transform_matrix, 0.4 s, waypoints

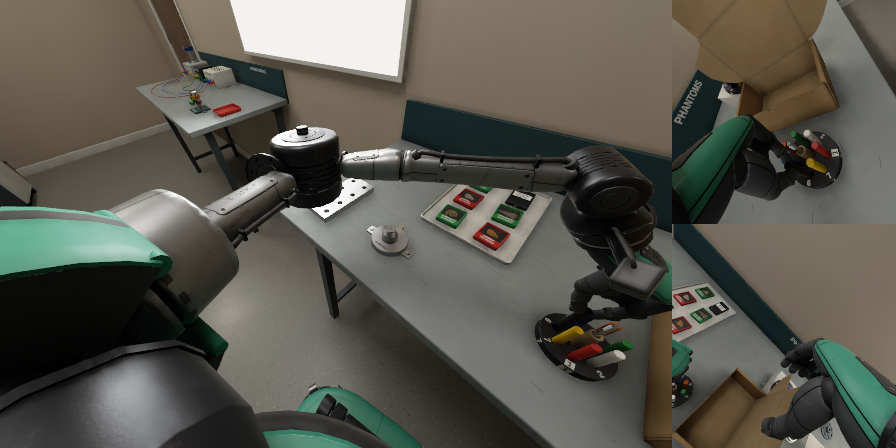R 420 -356 1252, 0 0 -100, 100 -1 0, 70, tips 15 4 125, 21 89 126, 4 89 125, -12 90 122, -27 88 109. L 433 -174 942, 1 0 -100, -13 99 0, 1, tips 16 -35 124, 17 -57 125, 7 -45 63, -10 -42 56, -22 -42 51. Base. Head 33 40. Camera 127 47 1293, 55 42 -72, 54 -84 -7
right matrix: 0.008 1.000 0.001 0.420 1.000 -0.008 0.003 -0.356 0.003 0.001 -1.000 1.252; gripper: 0.070; thumb: 0.015 0.004 0.125; index: 0.021 0.089 0.126; middle: 0.004 0.089 0.125; ring: -0.012 0.090 0.122; little: -0.027 0.088 0.109
left matrix: -0.992 -0.126 0.006 0.433 -0.126 0.992 0.005 -0.174 -0.006 0.004 -1.000 0.942; gripper: 0.001; thumb: 0.016 -0.035 0.124; index: 0.017 -0.057 0.125; middle: 0.007 -0.045 0.063; ring: -0.010 -0.042 0.056; little: -0.022 -0.042 0.051
base: 0.000 0.000 0.000
head: 0.576 0.698

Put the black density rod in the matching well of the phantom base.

right matrix: 0.008 1.000 0.001 0.419 1.000 -0.008 0.003 -0.356 0.003 0.001 -1.000 1.252; index: 0.021 0.090 0.126; little: -0.027 0.091 0.108
left matrix: -0.992 -0.126 0.000 0.433 -0.126 0.992 0.000 -0.174 0.000 0.000 -1.000 0.936; gripper: 0.000; thumb: 0.017 -0.046 0.121; index: 0.018 -0.046 0.121; ring: -0.010 -0.042 0.057; little: -0.021 -0.041 0.051
